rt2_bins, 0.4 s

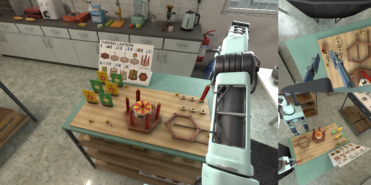R 703 -111 208, 0 1 -100, -100 -2 0, 40. Base. Camera -1 154 720, 68 17 -71, 25 -97 0

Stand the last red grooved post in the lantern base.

0 129 127 127 128 128 126 180 128 128 128
